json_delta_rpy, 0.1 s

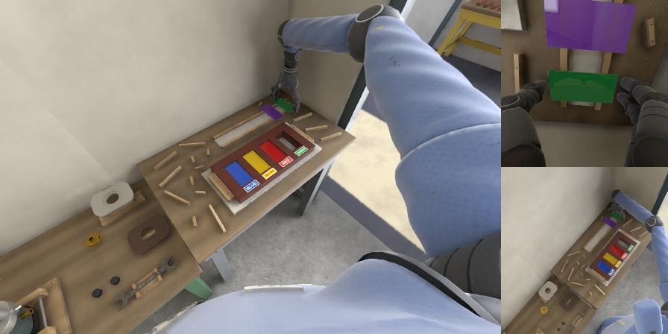R 1020 -415 28, 0 0 -100, 89 46 0, 128, tips 0 -76 176, 15 74 178, -15 74 178. Base. Head -13 53. Camera 132 -23 743, 58 -13 -80, -23 -97 0

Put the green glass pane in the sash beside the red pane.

{}
